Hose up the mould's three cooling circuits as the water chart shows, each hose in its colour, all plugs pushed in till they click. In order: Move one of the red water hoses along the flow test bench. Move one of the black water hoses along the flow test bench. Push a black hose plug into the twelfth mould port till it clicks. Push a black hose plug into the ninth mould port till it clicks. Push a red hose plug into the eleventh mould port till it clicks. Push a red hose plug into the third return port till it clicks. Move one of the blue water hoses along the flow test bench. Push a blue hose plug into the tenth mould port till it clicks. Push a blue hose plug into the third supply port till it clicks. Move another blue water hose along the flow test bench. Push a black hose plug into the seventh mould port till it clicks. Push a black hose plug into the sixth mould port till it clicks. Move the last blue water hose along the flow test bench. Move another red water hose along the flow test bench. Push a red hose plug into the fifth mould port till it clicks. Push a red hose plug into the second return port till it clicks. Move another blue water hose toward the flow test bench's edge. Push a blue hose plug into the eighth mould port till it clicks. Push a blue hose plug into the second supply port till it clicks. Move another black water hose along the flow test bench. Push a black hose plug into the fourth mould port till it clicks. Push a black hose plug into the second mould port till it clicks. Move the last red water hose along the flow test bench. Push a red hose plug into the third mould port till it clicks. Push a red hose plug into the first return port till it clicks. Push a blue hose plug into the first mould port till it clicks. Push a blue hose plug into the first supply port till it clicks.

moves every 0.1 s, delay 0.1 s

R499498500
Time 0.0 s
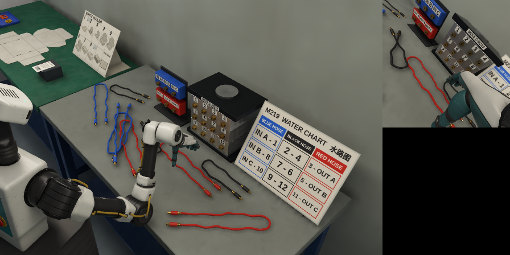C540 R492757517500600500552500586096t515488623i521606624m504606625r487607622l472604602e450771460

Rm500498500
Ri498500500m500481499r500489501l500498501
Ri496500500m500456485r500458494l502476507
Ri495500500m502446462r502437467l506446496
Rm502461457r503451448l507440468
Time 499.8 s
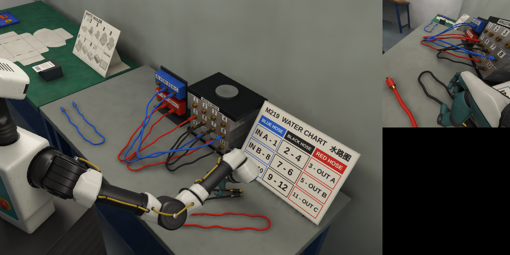C540 R523774488472595489463500593016t516525607i517568608m506543574r490540566l478539559e482733426

R501487497502515494500t501505500i501494500
R502491497502517493500t501504500i501495500
R502494498502518493500t500505500
R503496499501518494500t500497499i501496498
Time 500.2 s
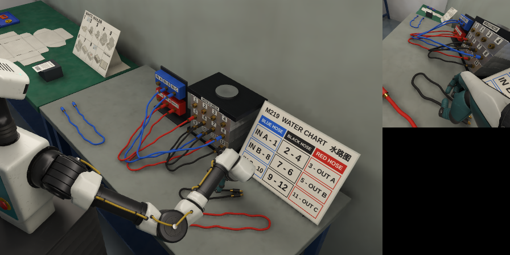C540 R524770487480598496484501599003t518533607i518559608m506543574r490540566l478539559e482731410

R504498498501518494500t500503497i501492496m500500498r500500498l500500498
R504498498500518494500t500501500i500499500m500500501r500500501l500500501
R503499498500518495500t500504499i500497499m500500499r500500499l501500500
R504499499500519497500t500501501i499504502m500500501r500500501l501500501
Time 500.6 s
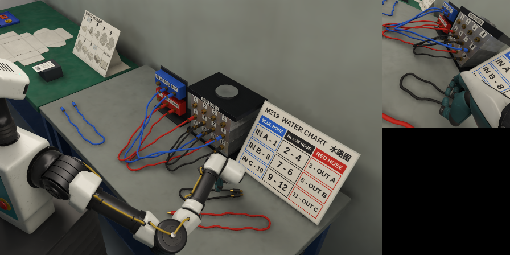C540 R526770487487599501511501599000t518535605i519554607m506543574r490540566l478539559e482726399

R504500499500519498500
R504500499500519499500t500500501
R504499499500519499500
R505499499501519500500
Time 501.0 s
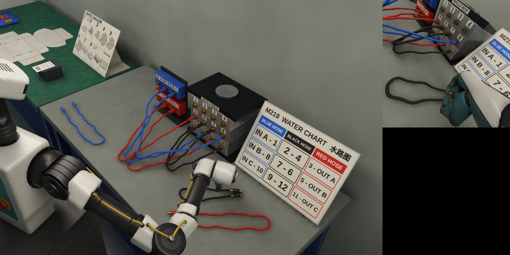C540 R529770486490599504538500593000t518536606i518557608m506543574r490540566l479539559e481724394

R505500499501518502500
R505500498502518503500
R505500498503518504500
R505500498504518504500
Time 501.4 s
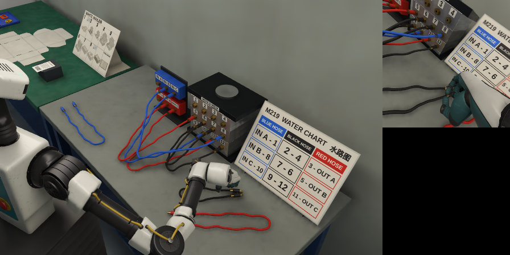C540 R531771486489599509561500579000t518536606i518557608m506543574r490540566l479539559e480725393

R505500498504518505500
R504501499505518505500
R504502499506518505500
R503503499507517505500
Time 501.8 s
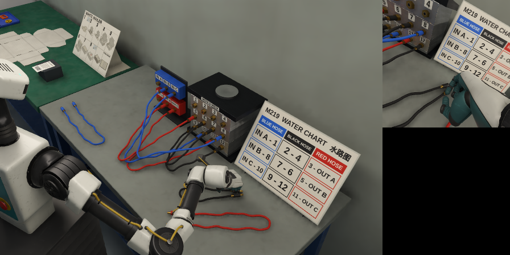C540 R534771486485597519580500561000t518536606i518557608m506543574r490540566l479539559e479726391

R503503500508516504500
R502505500508516504500
R501506501508516504500
R500507502508515503500
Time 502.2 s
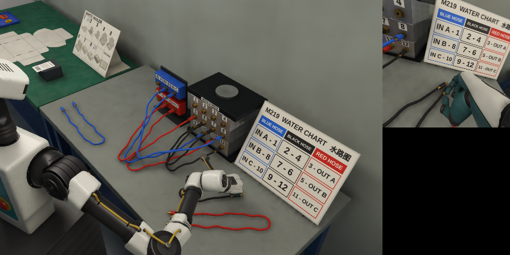C540 R535774486485593534592500540000t518536606i518557608m506543574r490540566l479539559e476729390

R499507503507512502500
R498508504506509502500
R498508504504507501500
R498505503
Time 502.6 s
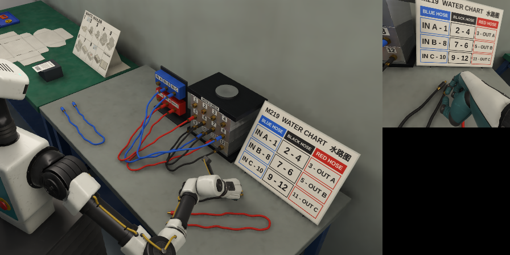C540 R535777488489589545597500524000t518536606i518557608m506543574r490540566l479539559e472736391

hold
R499499501
hold
R499499501
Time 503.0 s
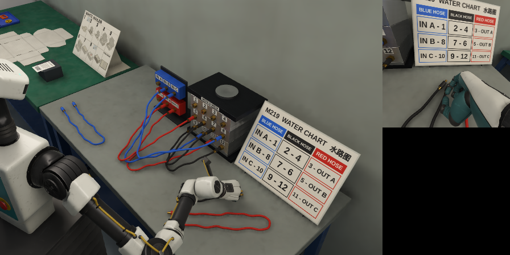C540 R535778488490589545597500522000t518536606i518557608m506543574r490540566l479539559e471738392

R498504508
R496511515
R495517516
R496519514500500500500
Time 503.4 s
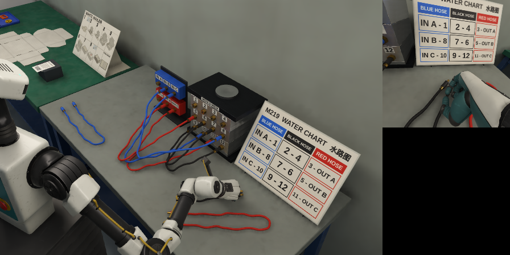C540 R534782492489588545597500523000t518536606i518557608m506543574r490540566l479539559e467746399

R497520511
R498518510
R499510514
R500503521
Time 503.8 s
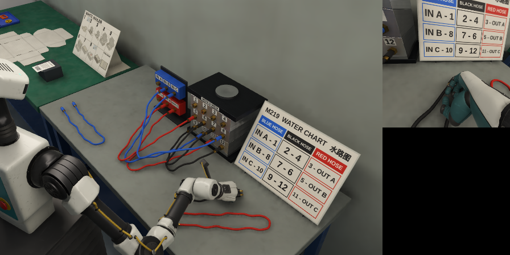C540 R534790497489588546597500523000t518536606i518557608m506543574r490540566l479539559e462753408

R499498524
R499494522i500501500
R499485513
R499476505
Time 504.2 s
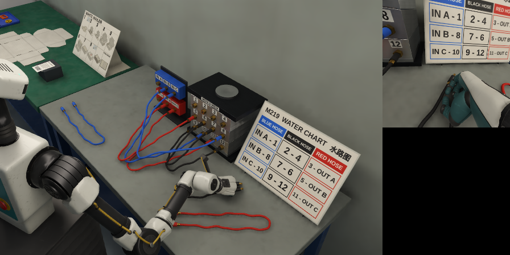C540 R534789506489588545597500523000t518536606i518557608m506543574r490540566l479539559e461756418

R499471500
R499473499
R499482499
R499492500
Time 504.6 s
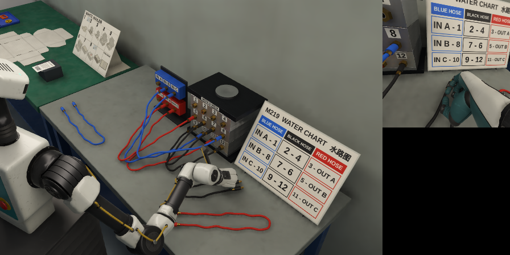C540 R534778506490588545597500523000t518536606i519558608m506543574r490540566l479539559e464753417

hold
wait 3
R499498500
R500498501
hold
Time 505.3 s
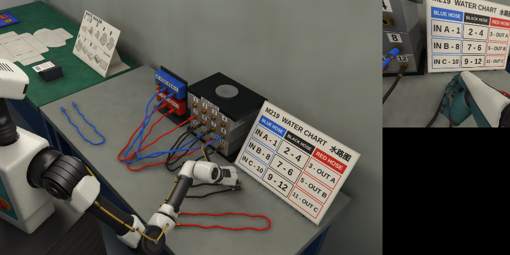C540 R534778506489588545597500523000t518536606i519558608m506543574r490540566l479539559e464753417

hold
hold
R498492500498502499500t500490500i499510500
R497486501496504499500
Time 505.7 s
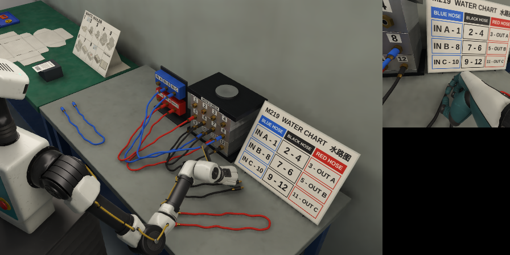C540 R534778506490589545597500522000t518536606i518558608m506543574r490540566l479539559e464753418

R495487503493506499500
R494492505491507498500
R492497506490508498500
R491500506489509499500
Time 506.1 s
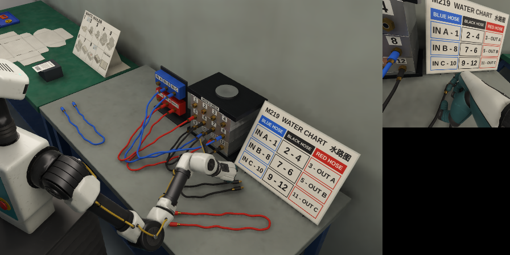C540 R533774507495593537599500513014t518527606i518568608m506543574r490540566l479539559e461756429

R490502507490508499500
R489502508492506499500
hold
R496499501
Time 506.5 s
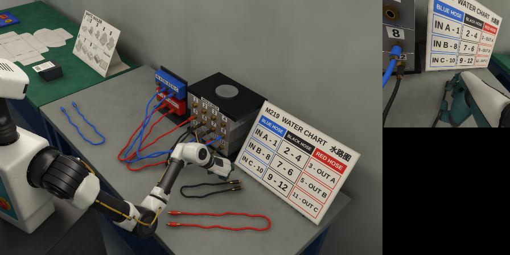C540 R529776510499597525600500503014t518527606i518568608m506543574r490540566l479539559e455758440

R499498499
hold
B499501500
B493505500
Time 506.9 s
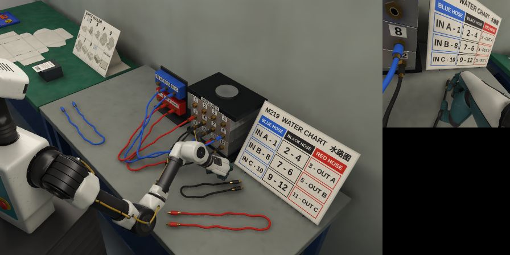C540 R529776510499597524600500503014t518527606i518568608m506543574r490540566l479539559e455758440

B483512500
B471520501
B461528501
B456532501
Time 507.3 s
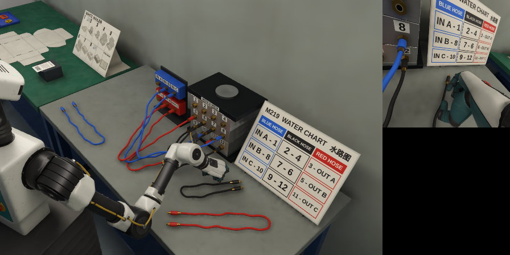C540 R520776506499597524600500503014t518527606i518568608m506543574r490540566l479539559e442758434

B455532501
B457530501
B464525501
B475518501
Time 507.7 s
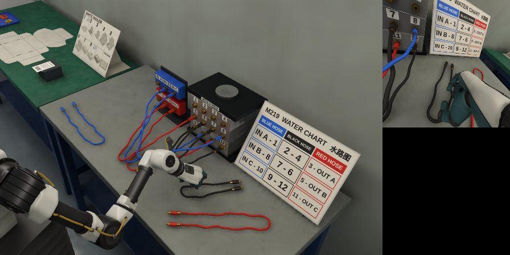C540 R498775496499597525600500504014t518527606i518568608m506543574r490540566l479539559e423758425

B487510500
hold
hold
hold
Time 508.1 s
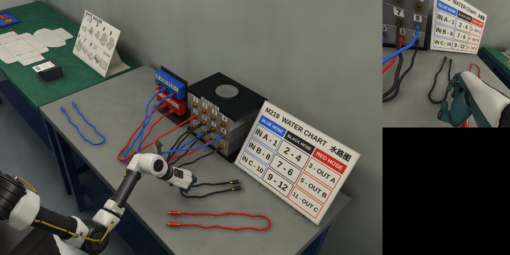C540 R493776493499597525600500504014t518527606i518568608m506543574r490540566l479539559e420758424

hold
hold
hold
hold
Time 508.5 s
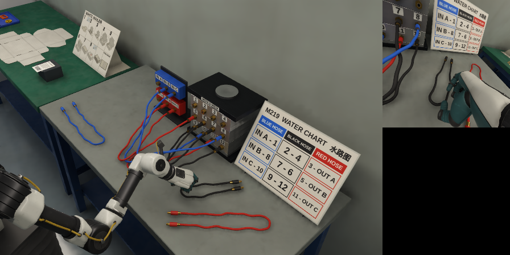C540 R493775494499597525600500504014t518527606i518568608m506543574r490540566l479539559e419758423

hold
hold
hold
R496507505t500501500i500499500
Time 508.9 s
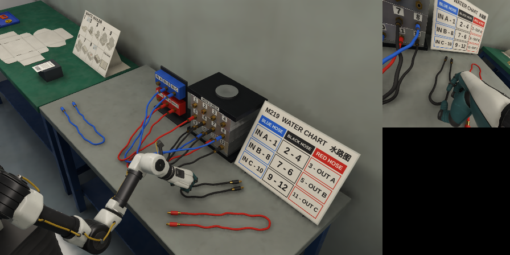C540 R493776494499597524600500504014t518527606i518568608m506543574r490540566l479539559e420758424

R493516509t500504499i500496499m500500499r500500499l500500499
R492522511t500503500i500497500m500501500r499500500l500499500
R494522509t500504499i501496499m500500499r500500499l500500499
R496521505t500500501i500500501m500500501r500500501l500500501
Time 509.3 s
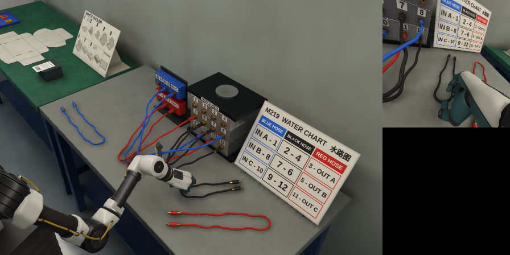C540 R491783497499597524600500504010t518529606i518565607m506544574r490540566l479539559e415760427

R498517501t500501499i500497499m499500500r500500499l500501500
R499513500t500499501i500501501m500500501r500500501l500500501
R499508500i500501500
R498503500
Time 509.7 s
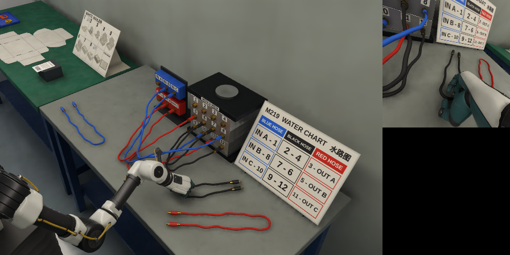C540 R491790498499597524600500504008t518530606i518564608m506543574r490540566l479539559e413760427

hold
Rt500499500
R499500499
Rt500504500i500495500
R499499499
hold
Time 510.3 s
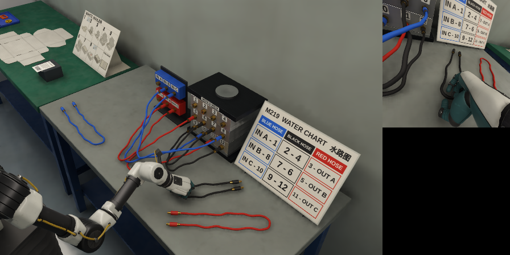C540 R491791498499597525600500504006t518532606i518562608m506543574r490540566l479539560e413761427

Ri501495500
hold
Rt500502500i501495500
Ri500496501
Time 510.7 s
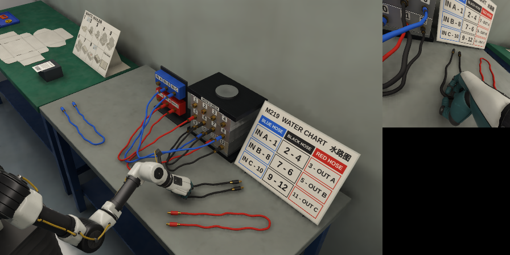C540 R491791498499597525600500504000t518535606i519556608m506543574r490540566l479539560e413761427

Rt500503500i500496500
Ri500495499
Rt500504500i500499500
Rt500503498i501496497m500500499r500500499l500500499
Rt501511494i502489493m500500497r500500497l500500498
Rt502517490i504483489l501500497
Rt502518489i503482488m500500497r500500497
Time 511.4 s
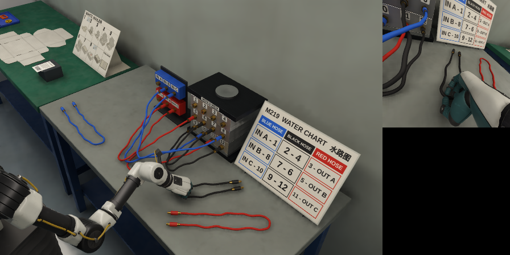C540 R491791498499597524600500504000t519536606i521554608m507543572r490540564l478539558e413761426

Rm500500497r500500497l501501497
Rm500500497r500500497
Rm500500497r500500497l500500498
Rt502518489m500500497r500500497l500500498
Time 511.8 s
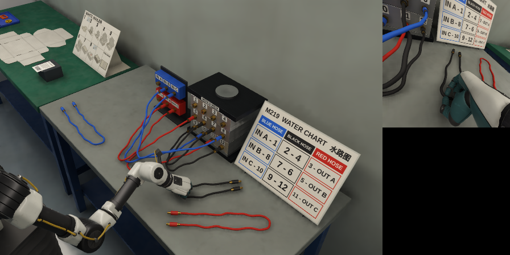C540 R491791498499597525600500504000t518536606i519553608m507544569r490540561l479540555e413761427

Rm500500497l500501498
Rm500500497r500501498l500501498
R498498499m500500497r500501498l500501498
R498492494499495500500m500501498
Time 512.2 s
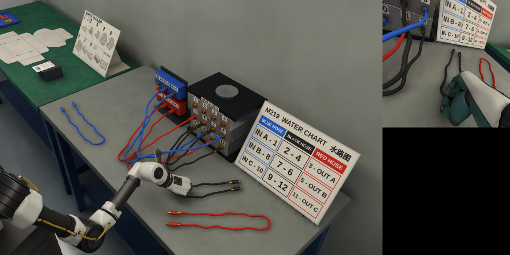C540 R491791498499597525600500504000t518536606i519553608m507544565r490541558l479541552e413761426

R496486488500490500500r500501499l500501499
R494483480500489500500t502517490i504484490m500501499
R490486475500491500500t501513493i503488493m500501499r499501499l500501499
R489495474500495500500t501509495i502491495r499501499
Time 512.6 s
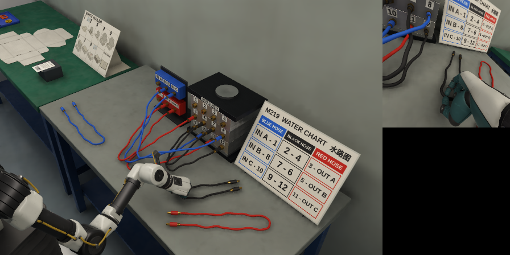C540 R489786492496597524599500516000t518536607i519553608m507545563r490542557l478542551e417761415

R489504477500498500500t501510495
R492509483r500501499
R495509490r500501500
R497505496
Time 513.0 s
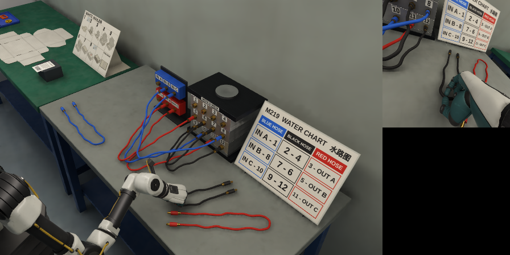C540 R486789484496597524598500519000t518536607i519553609m507545562r490543555l478542550e416762404

hold
hold
R499499500t500508495i501493495m500499501r500500501l501499501
Rt499499500i499504498m500499505r500498503l501498503
Rt499488499i498517499m500499508r500499505l500499505
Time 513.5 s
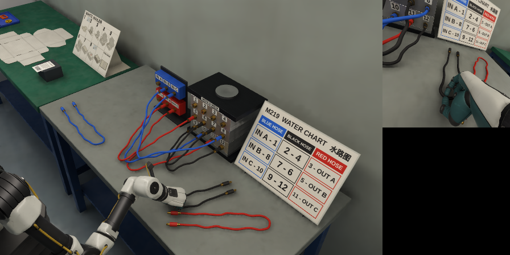C540 R485790483495597524598500519000t518536607i519554609m507545563r490543556l478542551e416762404

Rt499484500i498519499m499501508r500499505l500498505
Ri498515500m499500506l500499503
Rt499493500m500499504r500500502l500500502
Rr500500502l501500502
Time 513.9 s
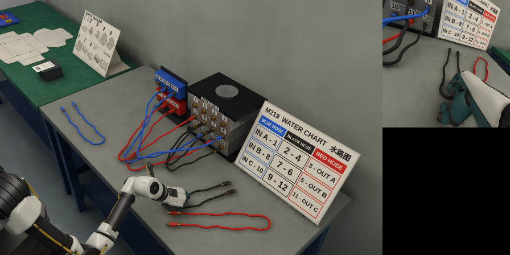C540 R485790483495597524598500519023t517521607i517573607m506544573r490541562l478540556e416762404

Rr500500502
Rr500500502
R499499500l500500501
Rr500499501
R499499500r500499501
R499499500l500499501
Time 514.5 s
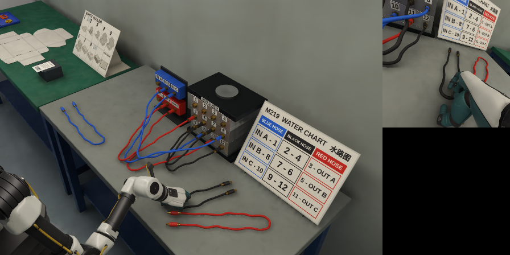C540 R485790483495597524598500519025t516519606i516575607m506543574r490540565l478539559e416762404

Rr500500501
hold
R499496500
R499492500
R499488500
R499484500
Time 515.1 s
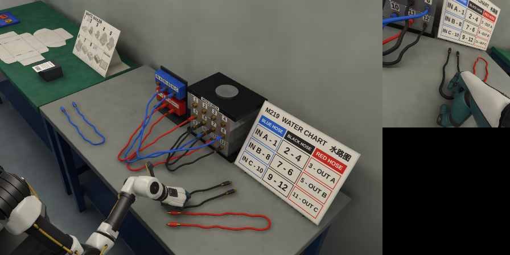C540 R485789483495597524598500519025t516519606i516575607m506543574r490540566l478539560e416762404

R499479500
R499475501
R499473501
R499477500
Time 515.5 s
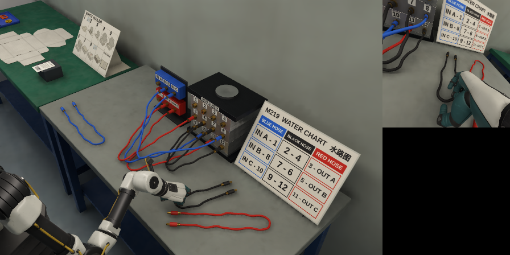C540 R485780483496597524598500519025t516519606i516575607m506543574r490540566l478539560e420760404

R499487500
hold
hold
hold
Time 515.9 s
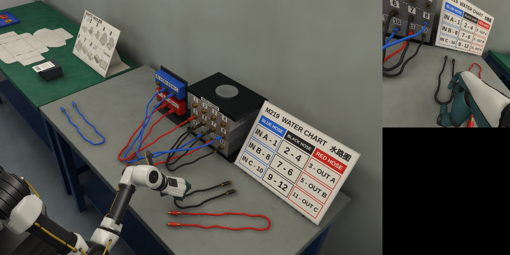C540 R486776483495597524598500519025t516519606i516575607m506543574r490540566l478539560e421759404

R502490497500502500500t501510500i501490500
R506482493501505500500t500504499i500496499m500500499r500500499l501501499
R509482491501511500500t500502500i500497500m500500501r500499500l501500500
R510490489501515500500t500502500i500497500m500500501r500499500
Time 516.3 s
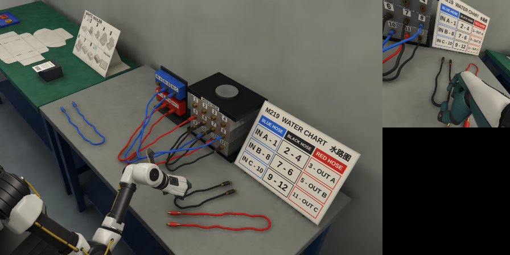C540 R488771481497597525599500511017t516524606i517569607m506543574r490540566l479539559e424757404

R511495489502517500500t501506498i502489497m500500498r500500498l500500498
R512497489502518500500t501503500i501496500m500501500r500501500l500501500
R511498489501518500500t501502500i500500501l500500501
R510500490501518499500t500504499i500497499m500500499r500501500l501500500
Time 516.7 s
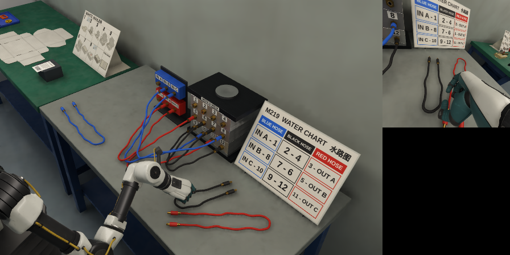C540 R493770476503596527599500486011t518528606i518564607m506544574r490540566l479539559e425756405

R510501490501518499500t500501501i499501501m500500501r500500501l500500501
R509501490501518499500t500500501m500500501
R510500490501518499500
R510501490501518499500t500499500i500501500
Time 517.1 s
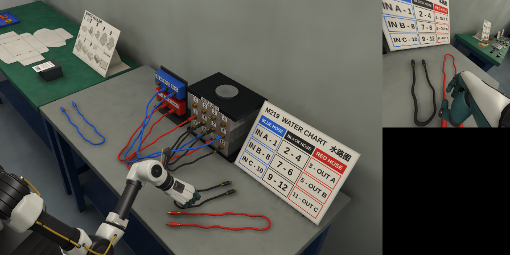C540 R498771472512596527592500460009t518530607i518564608m506544575r490540566l479539560e424757409

R510501490502518499500l500500499
R509501490501517499500
R510500490501518499500
R510500491501518499500
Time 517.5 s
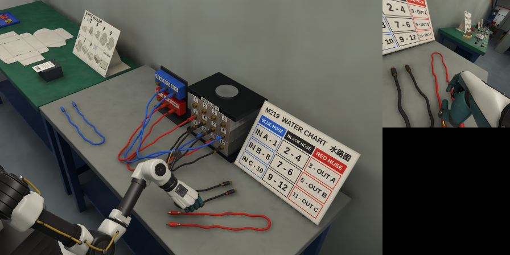C540 R503772467519595525578500438010t517529606i518565608m506544575r490540567l478539559e425756414

R510500490501518499500
R511501489501518498500
R512500489501518498500
R512501489501518499500
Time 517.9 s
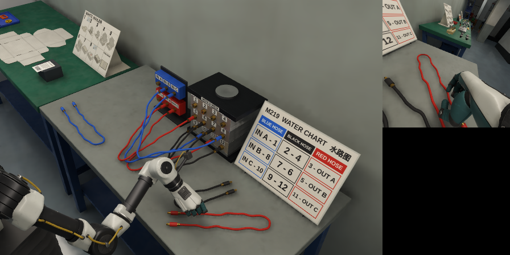C540 R509773463527594520559500420010t517529606i518565608m506544575r490540567l478539559e427754419

R513501488501518499500
R514501486500517498500
R516501485500517498500
R517501484500516498500
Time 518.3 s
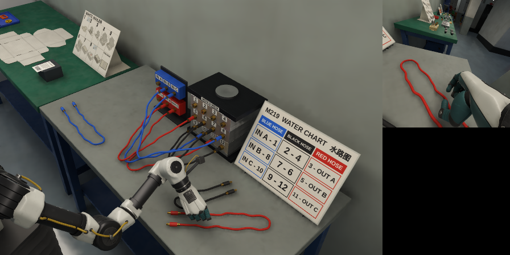C540 R516775457533593513537500407010t517529606i518565608m506544575r490540567l478539559e430750424

R519501483501513499500
R519502483501509499500
R511501488500505499500
hold
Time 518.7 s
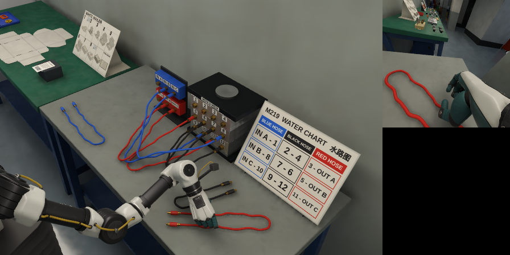C540 R523776451536593509523500403010t517529606i518565608m506544575r490540567l478539559e434746425

hold
hold
R499498500
hold
B503500502
